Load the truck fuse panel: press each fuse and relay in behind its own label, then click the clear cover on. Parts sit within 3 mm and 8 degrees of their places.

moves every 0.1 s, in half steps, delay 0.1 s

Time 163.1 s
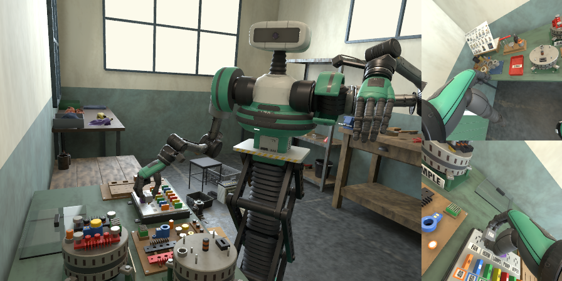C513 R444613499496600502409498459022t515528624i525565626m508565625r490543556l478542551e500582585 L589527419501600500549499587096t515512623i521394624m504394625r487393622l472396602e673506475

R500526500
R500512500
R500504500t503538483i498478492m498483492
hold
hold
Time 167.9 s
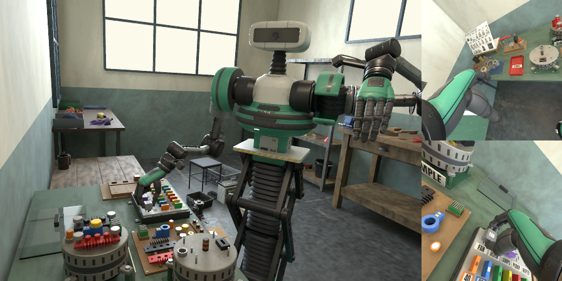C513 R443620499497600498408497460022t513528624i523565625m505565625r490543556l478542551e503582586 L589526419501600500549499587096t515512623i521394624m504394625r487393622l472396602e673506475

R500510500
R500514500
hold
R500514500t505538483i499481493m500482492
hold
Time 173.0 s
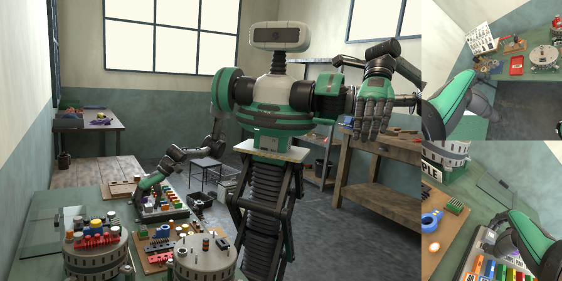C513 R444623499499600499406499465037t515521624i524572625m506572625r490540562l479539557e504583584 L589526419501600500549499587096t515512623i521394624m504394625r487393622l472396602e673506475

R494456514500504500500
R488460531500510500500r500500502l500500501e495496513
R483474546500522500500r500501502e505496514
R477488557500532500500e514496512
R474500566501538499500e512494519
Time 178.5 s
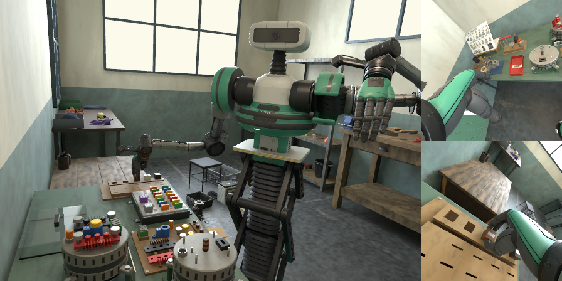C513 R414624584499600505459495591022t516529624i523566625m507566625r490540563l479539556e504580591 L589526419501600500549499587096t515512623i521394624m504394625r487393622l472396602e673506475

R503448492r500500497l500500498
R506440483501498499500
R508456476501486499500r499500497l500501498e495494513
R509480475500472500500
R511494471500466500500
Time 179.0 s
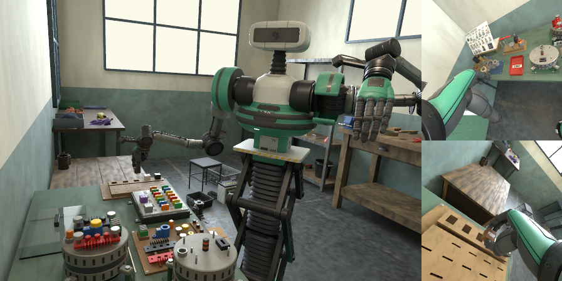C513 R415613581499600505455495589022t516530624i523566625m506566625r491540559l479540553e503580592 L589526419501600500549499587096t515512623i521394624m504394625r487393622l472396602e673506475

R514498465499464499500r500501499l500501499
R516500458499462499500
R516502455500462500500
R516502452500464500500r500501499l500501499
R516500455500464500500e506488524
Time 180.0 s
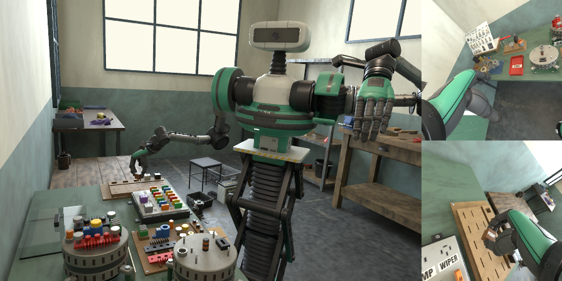C513 R421613560497600505410496543022t516530624i523566625m506566625r490543556l478542551e509575603 L589526419501600500549499587096t515512623i521394624m504394625r487393622l472396602e673506475

R516500455500464500500
R516500455499462499500
R514498457499462499500e486482524
R514500457500464500500e484484521
R514500457500464500500e482486516
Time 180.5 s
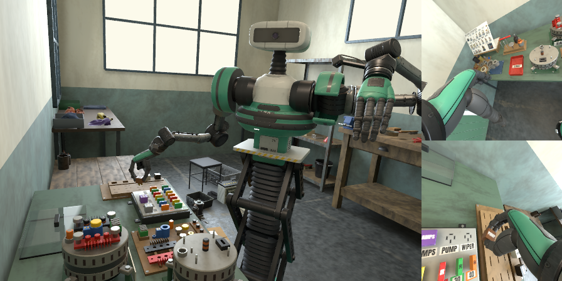C513 R425613546497600504400497507022t516530624i523566625m506566625r490543556l478542551e506571608 L589526419501600500549499587096t515512623i521394624m504394625r487393622l472396602e673506475

R516500455500462500500e481488515
R516498455499462501500e478486515
R517500457499464499500
R514500459499464499500
R510500466500468500500
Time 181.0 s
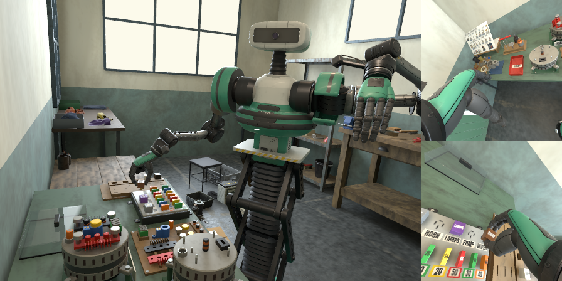C513 R429613536496600503403497477022t516530624i523566625m506566625r490543556l478542551e501568611 L589527419501600500549499587096t515512623i521394624m504394625r487393622l472396602e673506475

R508504476500474500500t503535484m499481491
R506516483499484499500
R505526487
R503522492
R502510496
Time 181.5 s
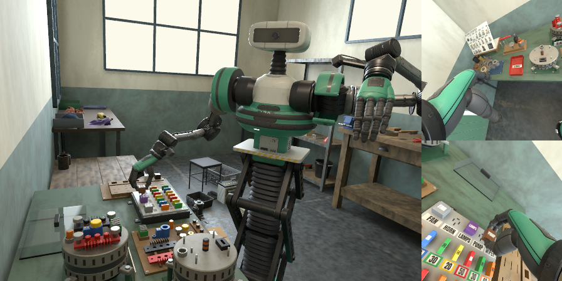C513 R431616529497600502409498459022t515530624i523566625m505566625r490543556l478542551e498567612 L589526419501600500549499587096t515512623i521394624m504394625r487393622l472396602e673506475

hold
R499500501
hold
hold
R500500500
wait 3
R500500500499498501500
R499502499496496501500
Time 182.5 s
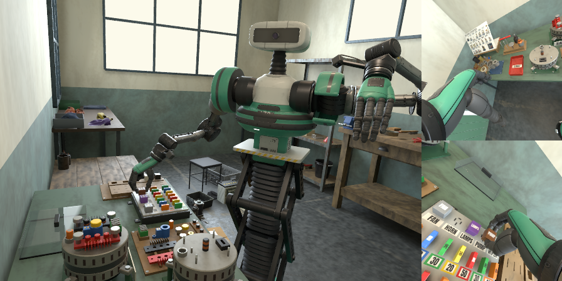C513 R431618529497600502409498459022t515530624i523566625m505566625r490543556l478542551e498567611 L589526419501600500549499587096t515512623i521394624m504394625r487393622l472396602e673506475

R499504499496494501500
R499506499497496500500
R501508499
R501508499
R500508500
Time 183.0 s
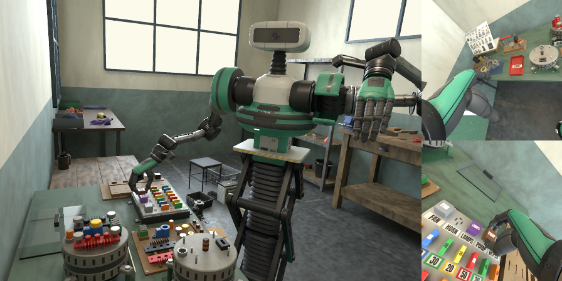C513 R430619528496600499410496456022t515530624i523566625m505566625r490543556l478542551e498567612 L589526419501600500549499587096t515512623i521394624m504394625r487393622l472396602e673506475

R499512501
R499512501
hold
hold
R500516500t504541480i498478492m500478490
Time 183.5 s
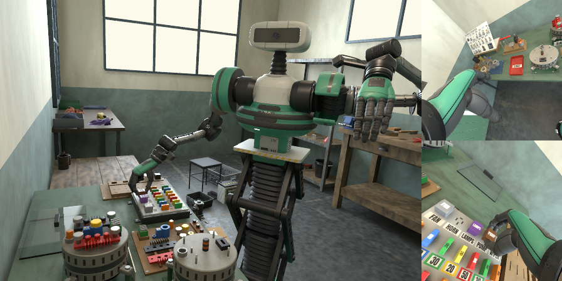C513 R430620528496600499410496456022t515529624i523566625m505566625r490543556l478542551e498567612 L589526419501600500549500587096t515512623i521394624m504394625r487393622l472396602e673506475

R500520500t507550468i497472488m499473485
R499524501t507552466i496471487m499472484
R500528500t508552466i497471487
R499530501t509552465m498472485
R499534501
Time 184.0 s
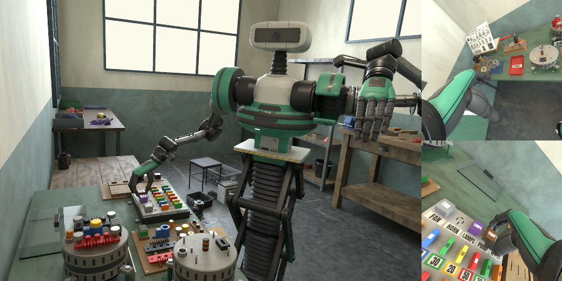C513 R431621528495600499410495456021t514530623i523566625m505565624r490543556l478542551e499567611 L590526419501600500549500587096t515512623i521394624m504394625r487393622l472396602e673506475

R499534501
hold
hold
hold
R499514501
R499504501t506543477i498478491m499479490e494494503
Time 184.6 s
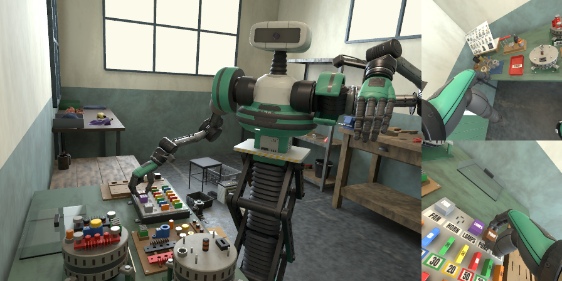C513 R430622528495600499410495456021t514530623i522565624m506565624r490543556l478542551e499568611 L590526419501600500549500587096t515512623i521394624m504394625r487393622l472396602e673506475

R500502500t502516495i499492498m500492497
R500502500t500499500i500501500m501500500
Rt500499500m501501500
Rt500499500i500502500m500502500
Rt500499500i500502500m499502500
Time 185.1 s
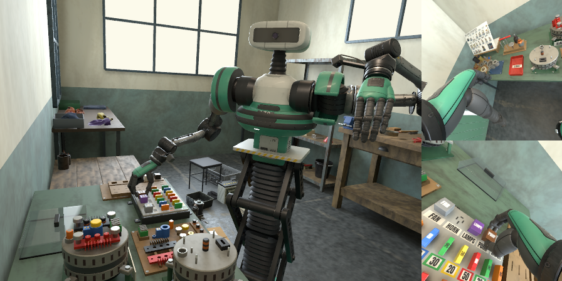C513 R430621528496600499410496456025t514527624i522567625m506567624r490543556l478542551e498567612 L589526419501600500549499587096t515512623i521394624m504394625r487393622l472396602e673506475

Rt500495500i500505500m500505500r500499501l500499501
Rt500493500i501506500m500506500r500499502
R500496500t500495500m500504500r500498506l501498505
R500482500t501499501i501501501m500500501r500499504l500499504
R500466506i501498501l501499506
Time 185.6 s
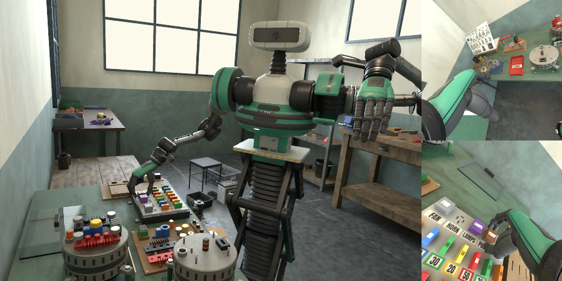C513 R430622528496600499410496456038t514521624i523574625m506573625r490542558l478541552e498567612 L589526419501600500549499587096t515512623i521394624m504394625r487393622l472396602e673506475

R496460528r500498503
R492462556r500498503l501499503
R490476583500502500500r500499503l500500502
R488492599l500500501
R487500606500502500500r500500502l500500501e564464536
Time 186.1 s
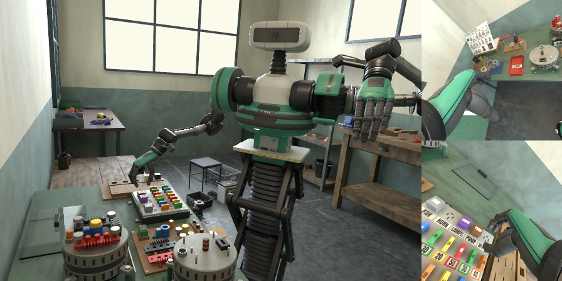C513 R429613541496600499410496457035t515522625i524572626m506572625r491539564l479539559e504557622 L589526419501600500549499587096t515512623i521394624m504394625r487393622l472396602e673506475

R485500607r500500502e577484515
R485500607500502500500r500501501e579498503
R485500607e567498498
R487504609e545478510
R488502607500502500500
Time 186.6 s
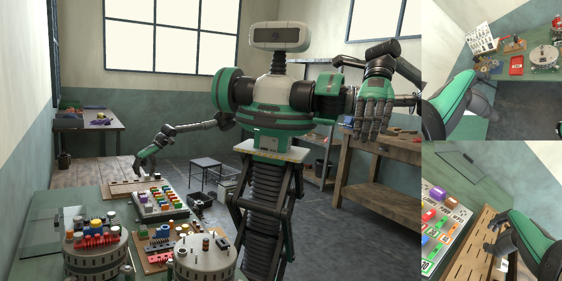C513 R426613567496600499410496458035t515522625i524572626m506572625r491540566l479539560e519555624 L589527419501600500549499587096t515512623i521394624m504394625r487393622l472396602e673506475

R488506596e515464519
R489512576e516492502
R493524545e510510493
R498532518
R500526503
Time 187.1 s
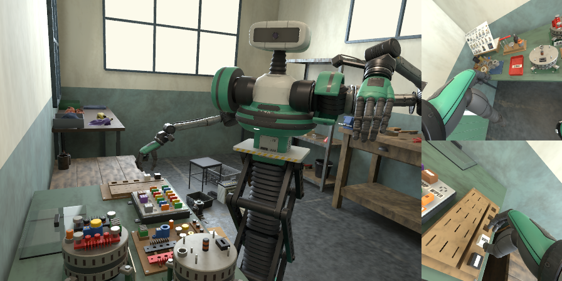C513 R424615589496600499409496458035t515522625i524572626m506572625r491540566l479539560e524549627 L589526419501600500549499587096t515512623i521394624m504394625r487393622l472396602e673506476

R500512500
R500504500
hold
hold
R500500500
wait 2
R500510500503500500500
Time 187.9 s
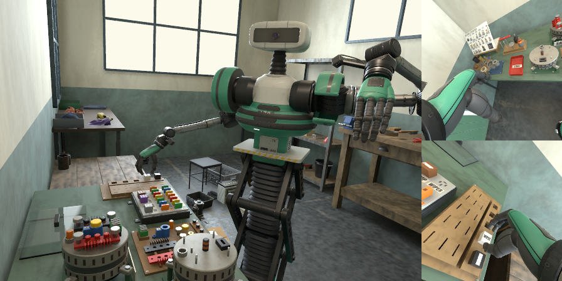C513 R424619590496600499409496458035t515522625i524572626m506572625r491540566l479539560e524551626 L589526419501600500549499587096t515512623i521394624m504394625r487393622l472396602e673506475

R503520500504500502500
R501526499504500502500
R501524499
R500514500
hold
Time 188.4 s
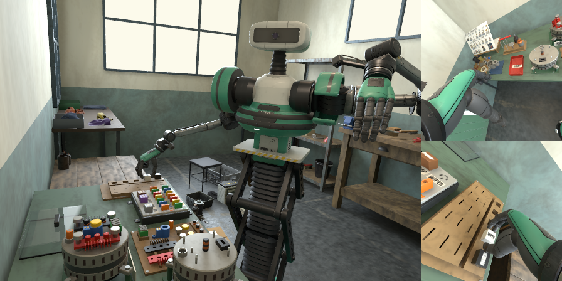C513 R424624590495600502409497458035t515522625i524572626m506572625r491540566l479539560e524553625 L589526419501600500549499587096t515512623i521394624m504394625r487393622l472396602e673506475

R500500500
Rt500504500i500496500m500497500
Rt500506500i500494500m500495500
Ri500493500m500495500
Rt500505500i500493500m500495500
Rt500501500i500498500m500495500
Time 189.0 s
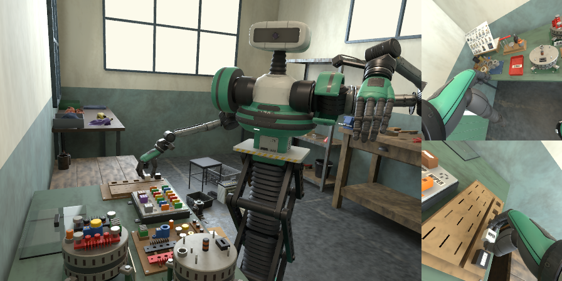C513 R424624590495600502409497458027t515526625i524567626m506568626r491540566l479539560e524553624 L589526419501600500549499587096t515512623i521394624m504394625r487393622l472396602e673506475

Rt500508498i499495499m500497499
Rt502523493i498488496m500491496r499500498l500500498
Rt504536485i497481493m500485492r500500497
R500498500t505539482i497479492m499482491l501500497
R500484500t505539482m499481491r500500497
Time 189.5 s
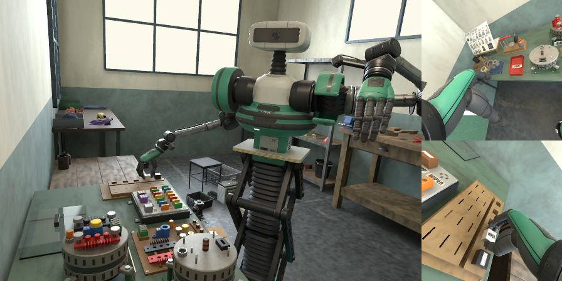C513 R424624590495600502409497458023t515528624i524564626m506565625r490540564l479539558e524553624 L589526419501600500549499587096t515512623i521394624m504394625r487393622l472396602e673506475

R500468500i496479492r500500497l501501497
R500450494
R502442482r500500497l500500498
R503454453i497478492l500500498
R504474425r500501497l500500498
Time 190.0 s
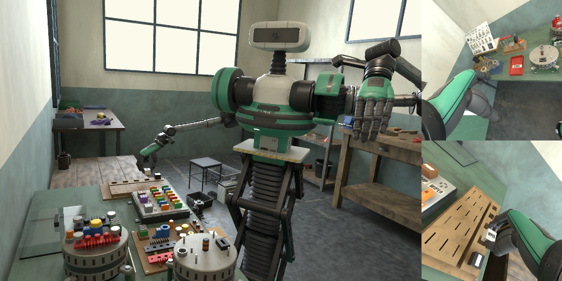C513 R424615588495600502409496458022t515528624i523565626m507565625r490540560l479540555e525551626 L589526419501600500549499587096t515512623i521394624m504394625r487393622l472396602e673506475

R502488405
R502496400l500501498
R505498400
R505498400r499501499
R505498400
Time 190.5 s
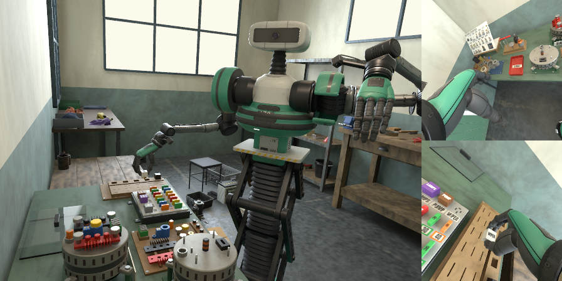C513 R425612565496600502409497459022t515528624i524565626m507565625r491541557l479541552e520561619 L589526419501600500549499587096t515512623i521394624m504394625r487393622l472396602e673506475

R505498403
R504500411r500501499l500501499
R504504425
R503516453
R501526477
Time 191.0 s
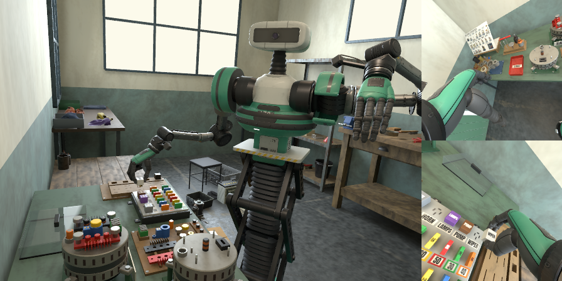C513 R426613541496600502409497459022t515528624i524565626m507565625r490542556l478542551e512572607 L589526419501600500549499587096t515512623i521394624m504394625r487393622l472396602e673506475

R502522493
hold
R500502500499500501500
hold
hold
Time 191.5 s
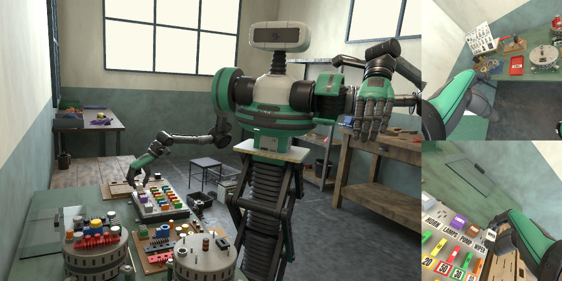C513 R426617538496600502409497459022t515528624i524565626m507565625r490542556l478542551e512574605 L589526419501600500549499587096t515512623i521394624m504394625r487393622l472396602e673506475

hold
hold
R500502503499502499500
R501506504497506497500e498494507
R501510504496506498500e497494508
R500510503497504500500e498496504
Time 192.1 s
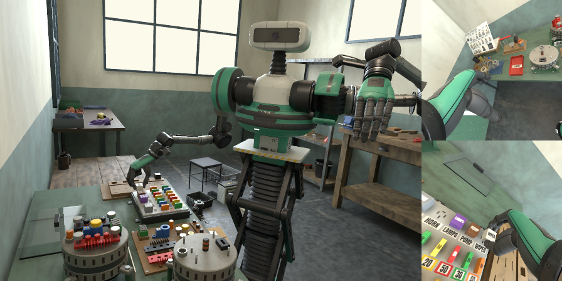C513 R426618538496600500408497461022t515528624i524565626m507565625r490542556l478542551e512574605 L589526419501600500549499587096t515512623i521394624m504394625r487393622l472396602e673506475

R500510500
R500508500
R500510500
R499512499
R499512499t506538483r500501500
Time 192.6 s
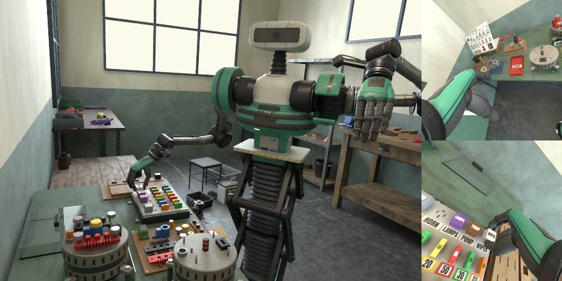C513 R426620539496600499408496462022t515528624i524564626m507565625r490542556l478542551e512573606 L589526419501600500549500587096t515512623i521394624m504394625r487393622l472396602e673506475

hold
R499508501
hold
hold
R499514501t509551469i495471486m498475487
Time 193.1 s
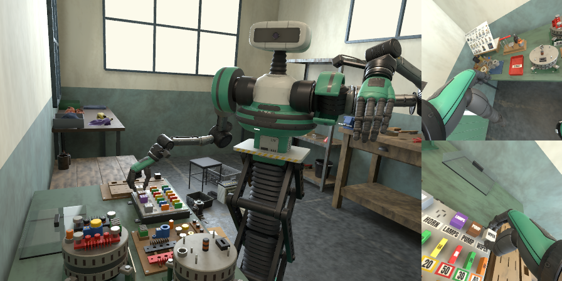C513 R426620539496600499408496462022t515528624i524564626m507565625r490543556l478542551e512573606 L589526419501600500549499587096t515512623i521394624m504394625r487393622l472396602e673506475

R499518501t510555464i495469485m498472485
R500522500t510555463i494468484
R499528499
R497532500t509555463m499472484
R499532501
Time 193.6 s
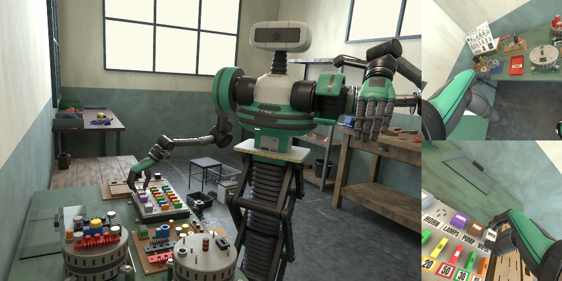C513 R426622539496600499408496462021t515528624i525564626m506565625r490543556l478542551e513573605 L590526419501600500549500587096t515512623i521394624m504394625r487393622l472396602e673506475

R499528501
hold
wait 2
R499514501
R499504501t507546477i496476490m499479490
R499502501t502517495i498491497m500492497
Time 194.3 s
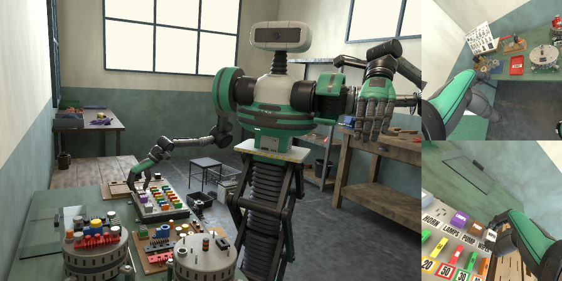C513 R426622539496600499408496462021t514528624i525563625m506564624r490543556l478542551e513574605 L589527419501600500549500587096t515512623i521394624m504394625r487393622l472396602e673506475

Rt500499500i499501500m501500500
Rm503501500
Rt500499500i499502500m501502500
Rt500499500i499502500m500502500
Rt500495500i499506500m500505500r500499501l500499501
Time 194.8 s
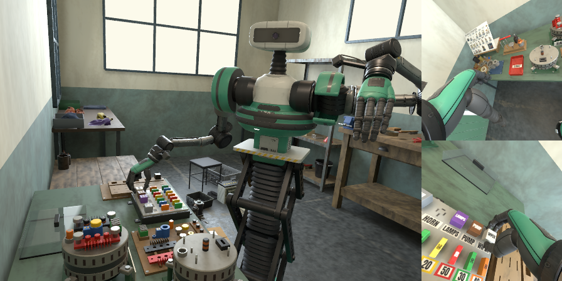C513 R426622539496600499408496462026t515525624i525565626m506566625r490543556l478542551e513574605 L589526419501600500549499587096t515512623i521394624m504394625r487393622l472396602e673506475

R500500500t500494500i499507500m500508500r500499502
Rt500497500i499505500m501506500r500498506l501498505
Rm501501500r500499504l501499504
R500496500t500502501r500497504l501499506
R500482500r500499505
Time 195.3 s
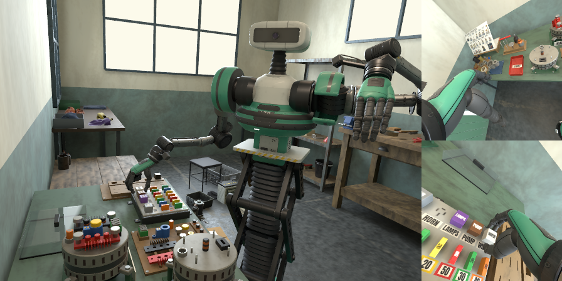C513 R426622539496600499408496462038t515520624i524572626m506573625r490541560l479540555e513574605 L589526419501600500549499587096t515512623i521394624m504394625r487393622l472396602e673506475

R501468504t500501500l500499504
R504460516501496499500l500500502
R505460526501488499500r500500502l500500501
R506474530500478500500
R506492530499468499500
